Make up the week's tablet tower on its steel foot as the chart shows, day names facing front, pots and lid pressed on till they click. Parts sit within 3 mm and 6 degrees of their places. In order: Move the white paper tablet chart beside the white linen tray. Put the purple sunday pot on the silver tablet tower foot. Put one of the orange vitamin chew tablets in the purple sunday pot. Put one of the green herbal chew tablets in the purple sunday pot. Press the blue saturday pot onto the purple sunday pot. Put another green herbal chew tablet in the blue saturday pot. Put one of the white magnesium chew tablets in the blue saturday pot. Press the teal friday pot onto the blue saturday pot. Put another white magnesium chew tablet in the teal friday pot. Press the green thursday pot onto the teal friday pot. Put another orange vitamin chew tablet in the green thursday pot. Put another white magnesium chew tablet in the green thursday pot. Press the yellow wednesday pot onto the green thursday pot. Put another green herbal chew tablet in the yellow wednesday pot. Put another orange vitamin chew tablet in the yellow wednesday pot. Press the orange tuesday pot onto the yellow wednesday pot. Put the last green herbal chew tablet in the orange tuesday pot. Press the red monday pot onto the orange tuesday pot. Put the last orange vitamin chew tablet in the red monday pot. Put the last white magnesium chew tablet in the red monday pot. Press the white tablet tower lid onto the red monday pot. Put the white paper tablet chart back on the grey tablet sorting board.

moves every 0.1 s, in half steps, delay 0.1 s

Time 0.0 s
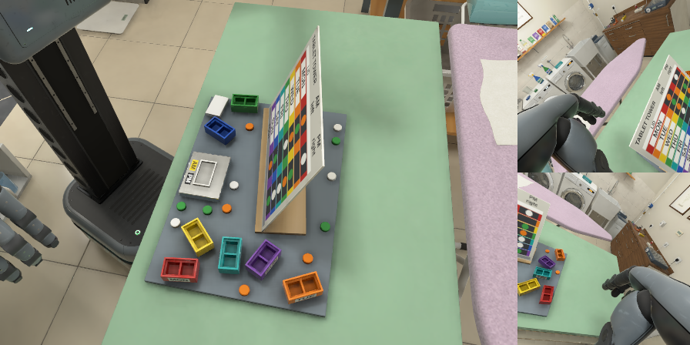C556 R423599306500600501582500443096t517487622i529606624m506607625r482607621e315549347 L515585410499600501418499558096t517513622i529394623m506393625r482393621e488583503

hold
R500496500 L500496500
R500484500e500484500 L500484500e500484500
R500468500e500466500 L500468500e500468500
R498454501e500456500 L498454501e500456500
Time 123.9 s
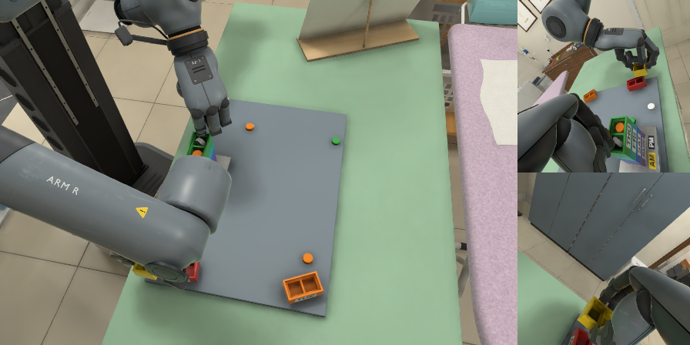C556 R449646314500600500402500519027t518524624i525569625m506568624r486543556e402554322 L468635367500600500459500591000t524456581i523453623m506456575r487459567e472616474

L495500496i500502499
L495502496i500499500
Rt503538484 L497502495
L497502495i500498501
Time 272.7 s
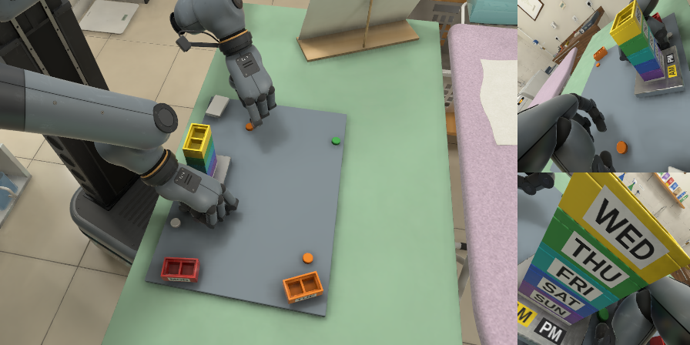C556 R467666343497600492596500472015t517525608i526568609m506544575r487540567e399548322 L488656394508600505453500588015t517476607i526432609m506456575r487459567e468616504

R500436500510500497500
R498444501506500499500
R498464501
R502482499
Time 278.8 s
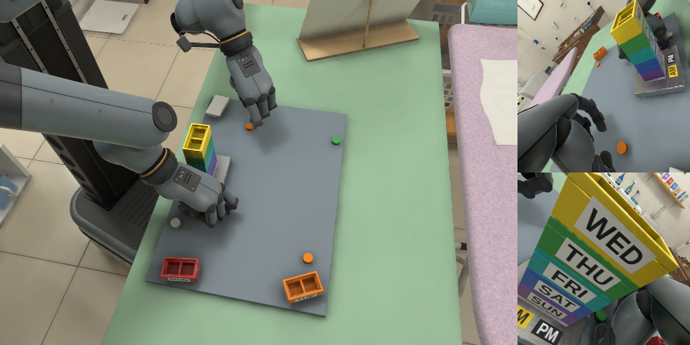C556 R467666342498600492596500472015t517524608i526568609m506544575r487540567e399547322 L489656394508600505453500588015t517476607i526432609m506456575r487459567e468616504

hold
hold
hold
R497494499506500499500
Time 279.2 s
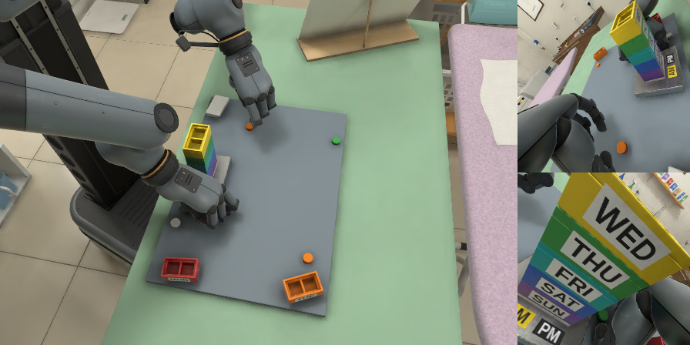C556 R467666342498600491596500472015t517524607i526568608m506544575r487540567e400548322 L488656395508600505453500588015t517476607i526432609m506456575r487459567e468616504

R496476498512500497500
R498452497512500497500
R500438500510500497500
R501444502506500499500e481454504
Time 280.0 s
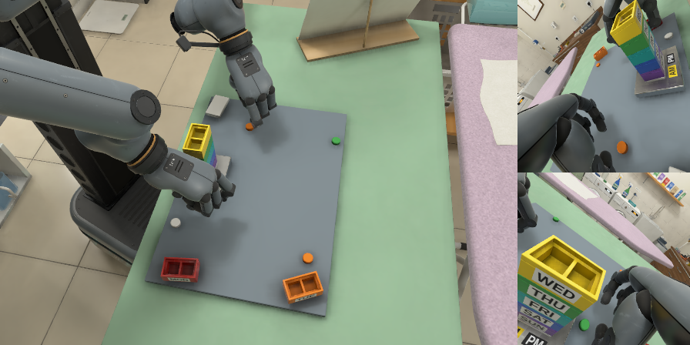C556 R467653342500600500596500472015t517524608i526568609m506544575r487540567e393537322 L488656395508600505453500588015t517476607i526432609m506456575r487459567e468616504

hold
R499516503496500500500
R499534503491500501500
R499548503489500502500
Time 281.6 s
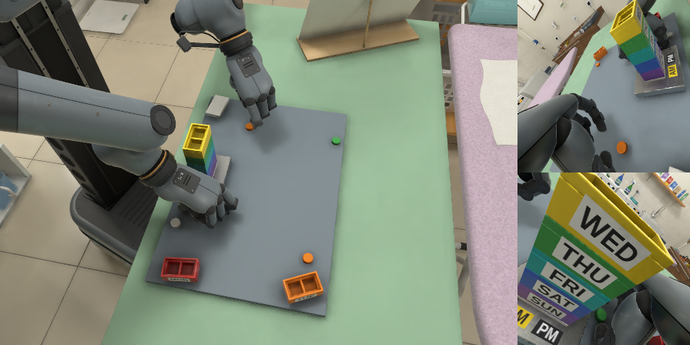C556 R467664342499600495596500472015t517524608i526568609m506544575r487540567e398546321 L489656394508600505453500588015t517476607i526432609m506456575r487459567e468616504

R500446500506500499500
R500464500e481476499
R500482500e487492498
hold
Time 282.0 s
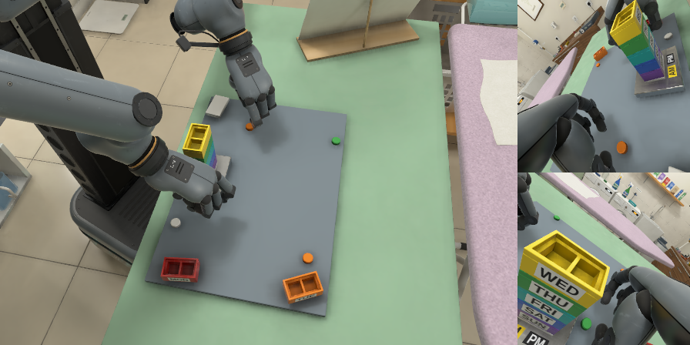C556 R467654342500600500596500472015t517524608i526568609m506544575r487540567e393538321 L488656395508600505453500588015t517476607i526432609m506456575r487459567e468616504

R500500500
hold
R500502500
R500516500497500502500
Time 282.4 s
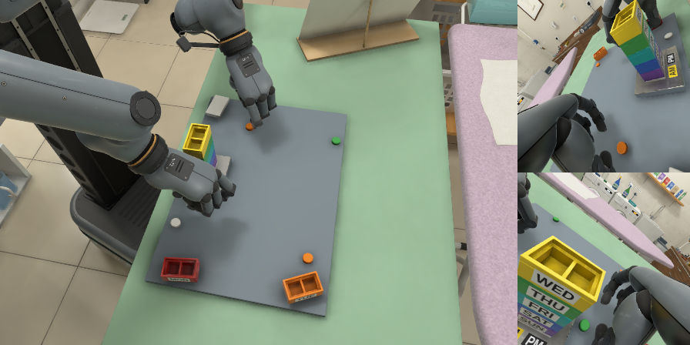C556 R467653342499600500596501472015t517524608i526568609m506544575r487540567e392537321 L488656394508600505453500588015t517476607i526432609m506456575r487459567e468616504

R501534502492500502500
R501548502489500502500
R500554500489500502500
R498544501492500502500
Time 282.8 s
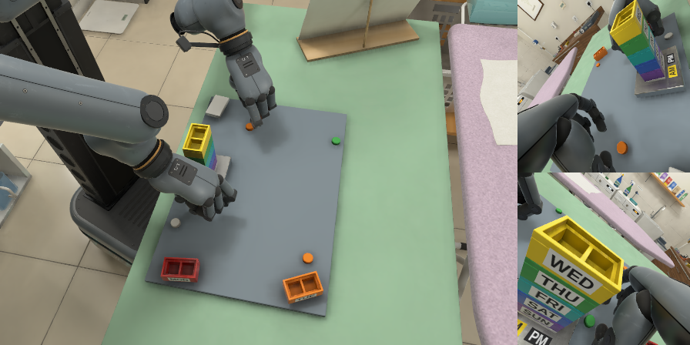C556 R467659342498600495596501472015t517524608i526568609m506544575r487540567e396543321 L488656394508600505453500588015t517476607i526432609m506456575r487459567e468616504

R499528503494500501500
R500518500
R500514500
R497510499
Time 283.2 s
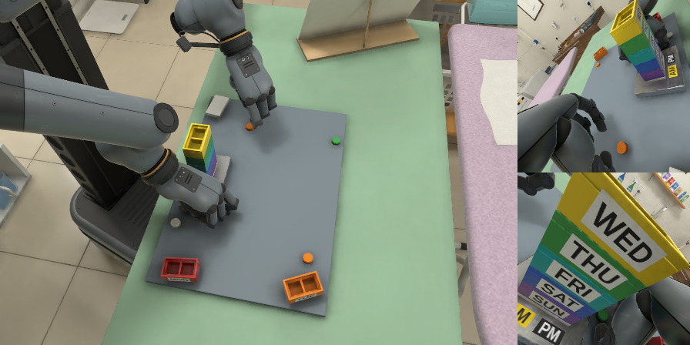C556 R467666342497600491596500472015t517524608i526568609m506544575r487540567e399548322 L488656394508600505453500588015t517476607i526432609m506456575r487459567e468616504

hold
hold
R499494498506500499500
R499476498511500498500
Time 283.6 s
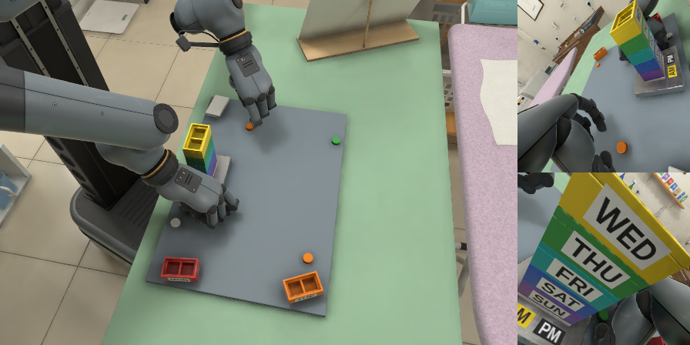C556 R467666342498600491596500472014t517525607i526568608m506544575r487540567e399549322 L488656395508600505453500588015t517476607i526432609m506456575r487459567e468616504

R499450498512500497500
R497436499511500496500
R500444500
R500464500
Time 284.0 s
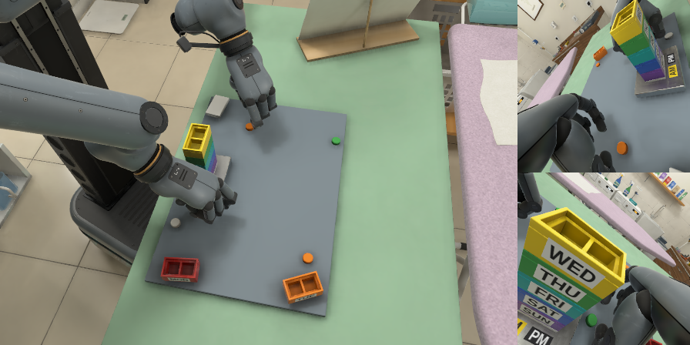C556 R467658342500600499596500471015t517524608i526568609m506544575r487540567e393542320 L488656394508600505453500588015t517476607i526432609m506456575r487459567e468616504

R500484500501500502500
hold
hold
hold
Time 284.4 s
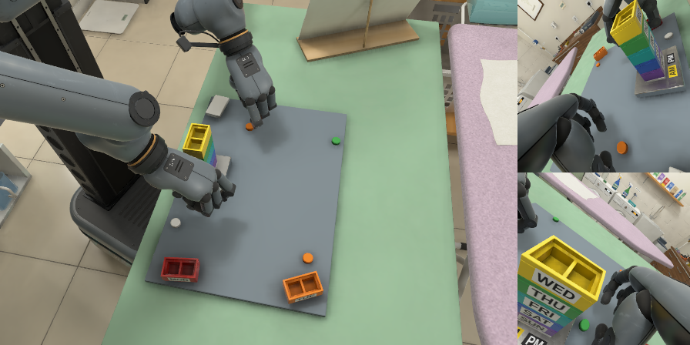C556 R467653342500600500596500472015t517524608i526568609m506544575r487540567e391538321 L489656394508600505453500588015t517476607i526432609m506456575r487459567e468616504

R501516502496500500500e515508503
R501534502492500502500
R501548502490500503500
R501552502489500502500
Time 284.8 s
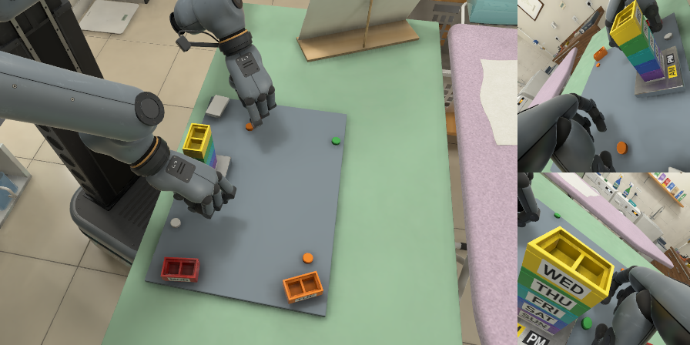C556 R467656342499600497596500472015t517524608i526568609m506544575r487540567e394540321 L488656394508600505453500588015t517476607i526432609m506456575r487459567e468616504

R498544501492500502500
R498530501494500501500
R500518500
R498514501
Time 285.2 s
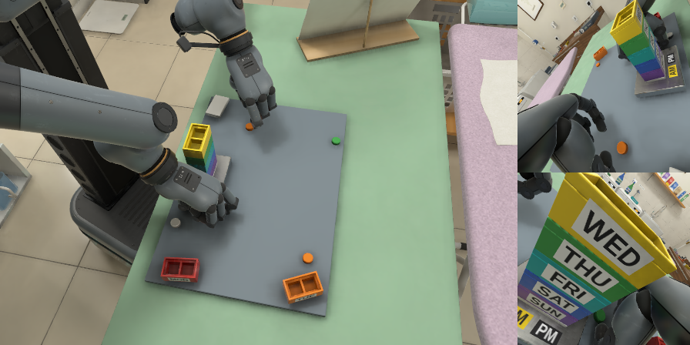C556 R467666342497600491596500472015t517524608i526568609m506544575r487540567e399547322 L488656394508600505453500588015t517476607i526432609m506456575r487459567e468616504

hold
hold
hold
R499492498504500500500
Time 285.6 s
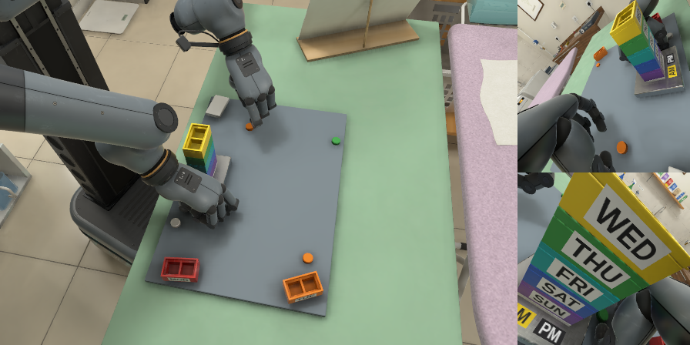C556 R467666342498600491596500472014t517525607i526568608m506544575r487540567e399549322 L488656394508600505453500588015t517476607i526432609m506456575r487459567e468616504

R499474498511500498500
R501450497512500497500
R497438499512500497500
R498446501
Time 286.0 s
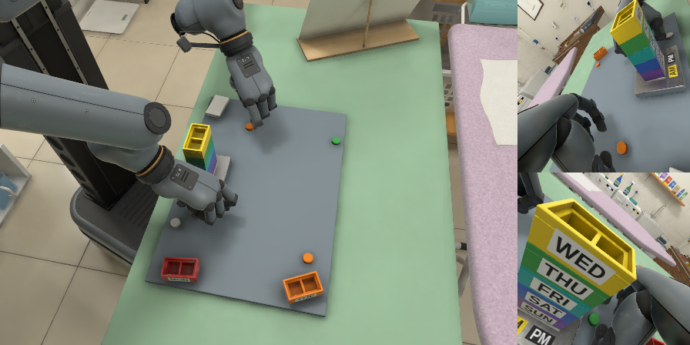C556 R467659342499600498596500471015t517524608i526568609m506544575r487540567e395544321 L488656394508600505453500588015t517476607i526432609m506456575r487459567e468616504

R499464503
R503482501
hold
hold
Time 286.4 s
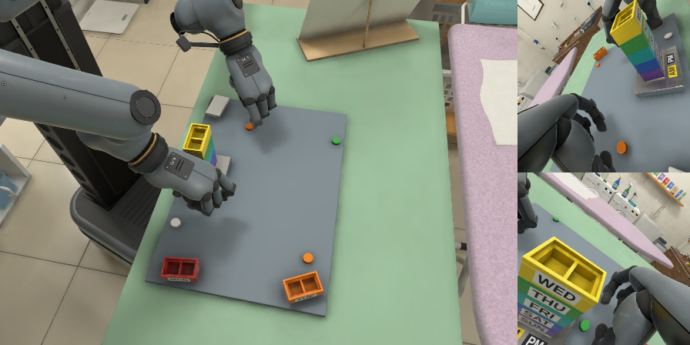C556 R467653342499600500596500471015t517524608i526568609m506544575r487540567e392538321 L488656394508600505453500588015t517476607i526432609m506456575r487459567e468616504

hold
R498516501496500500500
R498536501492500502500e525522504
R498550501490500503500
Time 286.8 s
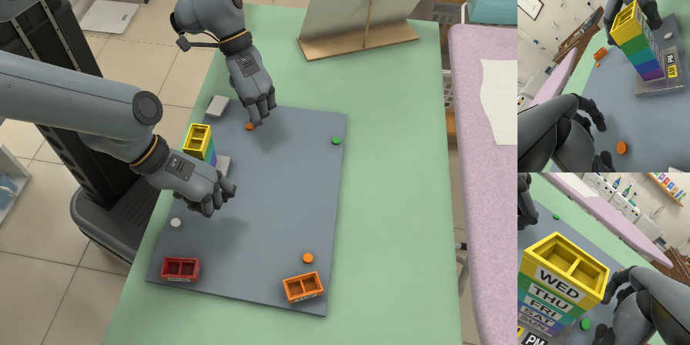C556 R467655342499600498596500471015t517524608i526568609m506544575r487540567e393539321 L488656394508600505453500588015t517476607i526432609m506456575r487459567e468616504

R500554500489500502500
R498544501
R498530501496500500500
R500518500
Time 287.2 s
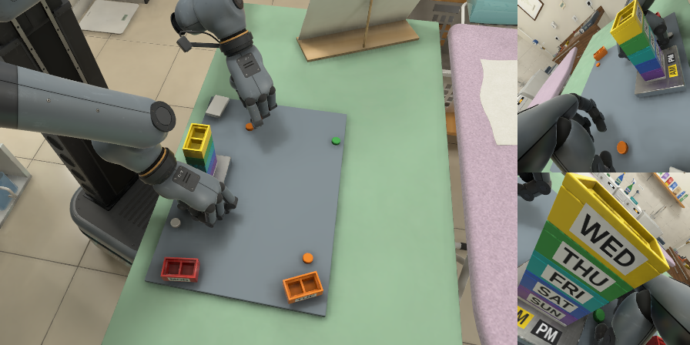C556 R467665342498600492596500471015t517524608i526568609m506544575r487540567e398546321 L489656394508600505453500588015t517476607i526432609m506456575r487459567e468616504

R500514500
hold
hold
hold
R497494499504500500500
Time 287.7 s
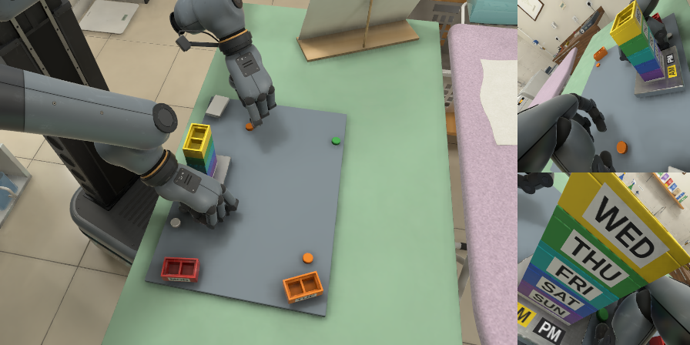C556 R467666342498600491596499472014t517524607i526568608m506544575r487540567e399548322 L488656395508600505453500588015t517476607i526432609m506456575r487459567e468616504

R497476499511500498500
R499450498512500497500
R499438498511500498500
R500446500
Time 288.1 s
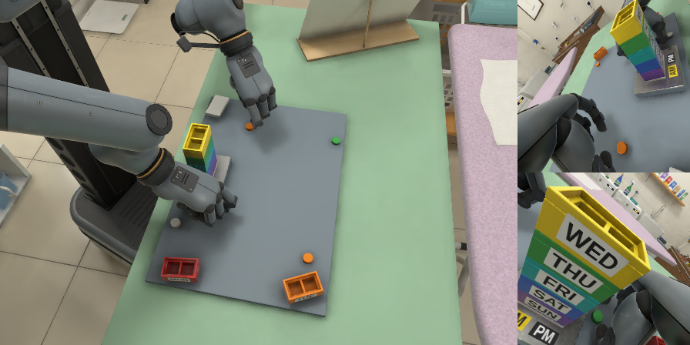C556 R467661342499600497596500472015t517524608i526568609m506544575r487540567e395544321 L489656394508600505453500588015t517476607i526432609m506456575r487459567e468616504

R501464502
R501482502
R500494500
hold
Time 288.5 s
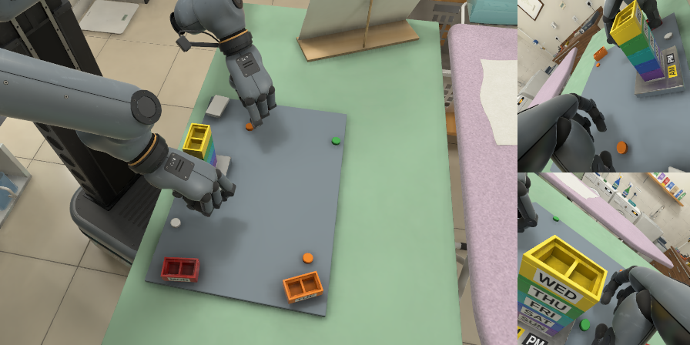C556 R467653343499600500596501471015t517524608i526568609m506544575r487540567e392538321 L488656394508600505453500588015t517476607i526432609m506456575r487459567e468616504

hold
R500518500496500500500
R501536502492500502500
R501550502489500502500
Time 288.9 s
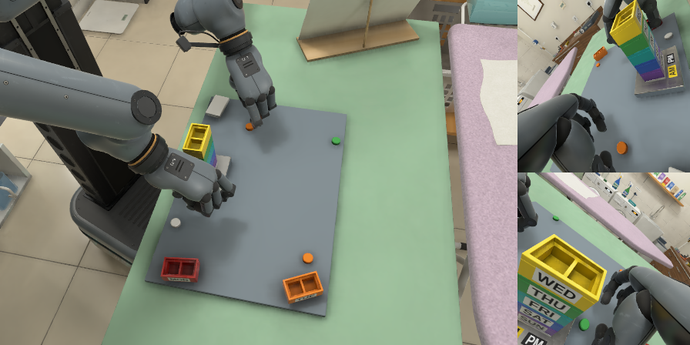C556 R467654342499600498596500471015t517524608i526568609m506544575r487540567e393539321 L488656394508600505453500588015t517476607i526432609m506456575r487459567e468616504

R502552499491500501500
R500544500494500501500
R500530500496500500500
R500518500
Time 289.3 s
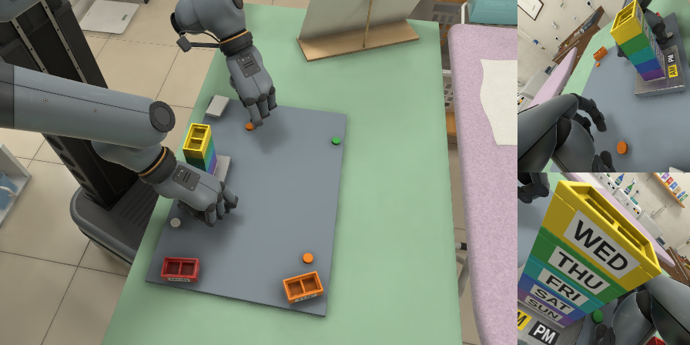C556 R467665342497600493596500472015t517524608i526568609m506544575r487540567e398547321 L489656394508600505453500588015t517476607i526432609m506456575r487459567e468616504

R498514501
hold
hold
hold
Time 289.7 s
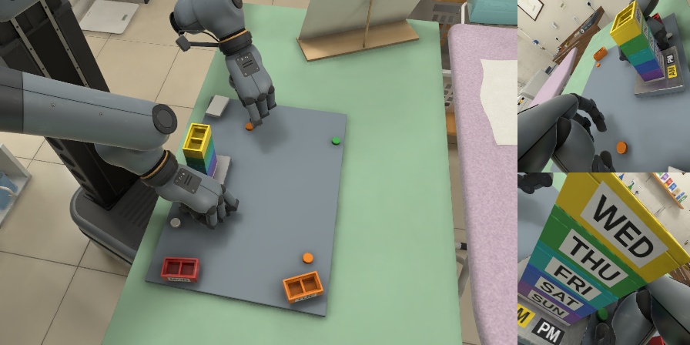C556 R467666342498600491596499471014t517525607i526568608m506544575r487540567e399549321 L488656395508600505453500588015t517476607i526432609m506456575r487459567e468616504

R497494499504500500500e498488501
R499476498509500499500e485474497
R501452497511500498500e478460499
R500438500511500498500
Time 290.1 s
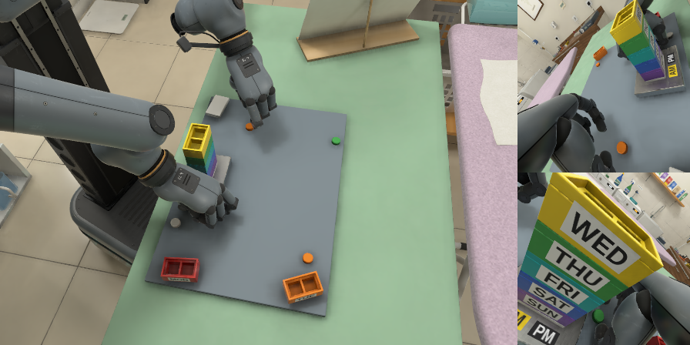C556 R467663342498600496596500471015t517524608i526568609m506544575r487540567e397546321 L489656394508600505453500588015t517476607i526432609m506456575r487459567e468616504

R500444500506500499500
R498462501
R500482500
hold
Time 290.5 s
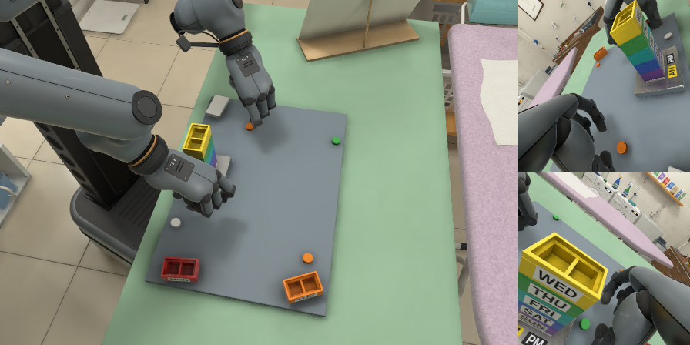C556 R467653342500600499596500471015t517524608i526568609m506544575r487540567e393538321 L488656394508600505453500588015t517476607i526432609m506456575r487459567e468616504

hold
hold
R499516503496500500500
R499534503492500502500
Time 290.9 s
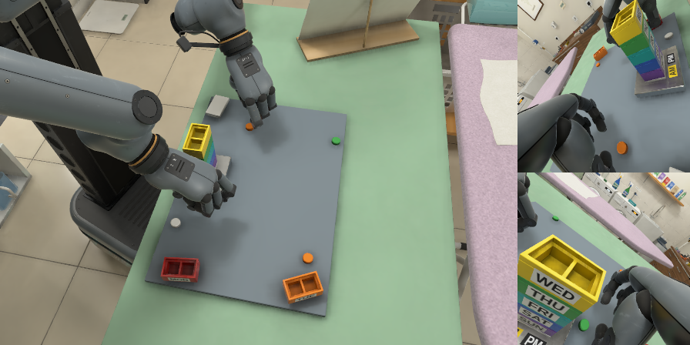C556 R467653342499600499596500471015t517524608i526568609m506544575r487540567e393537322 L488656394508600505453500588015t517476607i526432609m506456575r487459567e468616504

R499548503492500502500
R501554502491500501500
R500544500493500500500
R498528501496500500500
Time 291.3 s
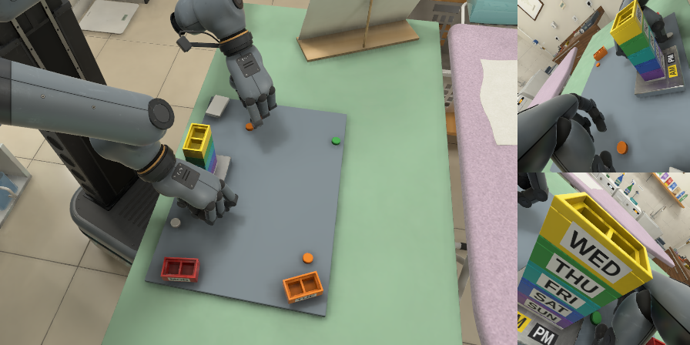C556 R467664343498600493596500471015t517524608i526568609m506544575r487540567e397545322 L489656394508600505453500588015t517476607i526432609m506456575r487459567e468616504

R501518502
R500514500498500501500
R498510501
hold
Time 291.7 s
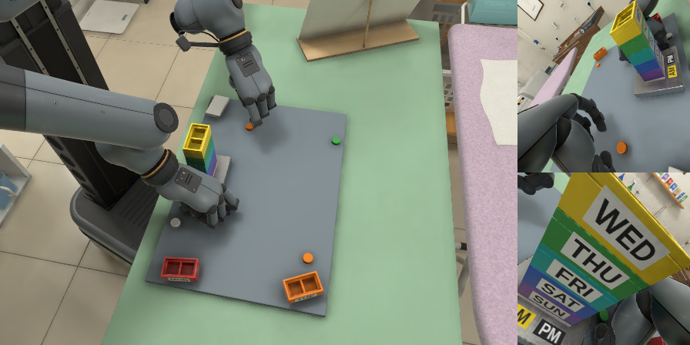C556 R467666343498600491596500472014t517524607i526568609m506544575r487540567e399548322 L488656395508600505453500588015t517476607i526432609m506456575r487459567e468616504

hold
R497494499506500499500
R496476498511500498500i500501501
R500450496512500497500
R500436500510500497500
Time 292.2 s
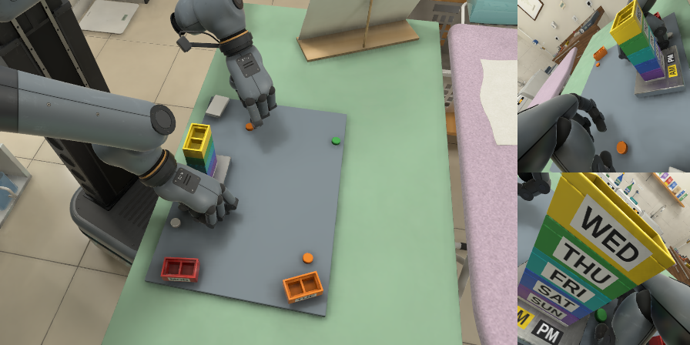C556 R467664342498600495596500471015t517524608i526568609m506544575r487540567e397547321 L489656394508600505453500588015t517476607i526432609m506456575r487459567e468616504

R498444501506500499500e479454503
R498464501e492466507
R503482501e499482505
Re501494502
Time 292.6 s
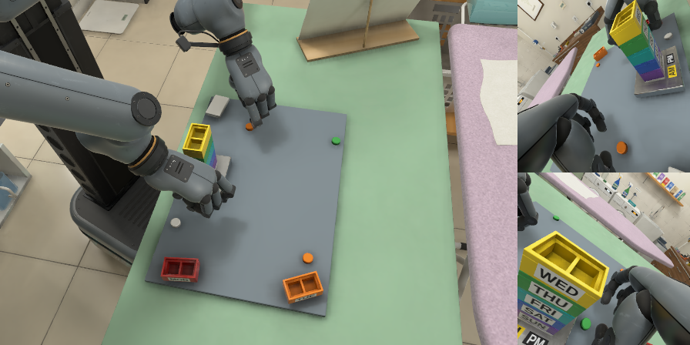C556 R467653342500600500596500471015t517524608i526568609m506544575r487540567e392538321 L488656394508600505453500588015t517476607i526432609m506456575r487459567e468616504

hold
hold
R498516501496500500500
R498534501491500501500
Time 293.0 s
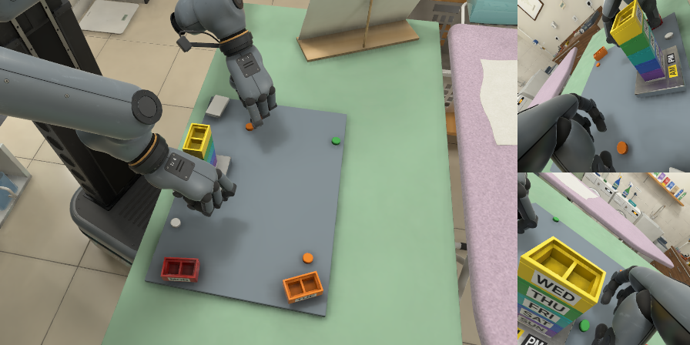C556 R467653342499600500596501471015t517524608i526568609m506544575r487540567e393537322 L488656394508600505453500588015t517476607i526432609m506456575r487459567e468616504

R500550500489500502500
R500554500490500503500
R500544500494500501500
R501530502496500500500
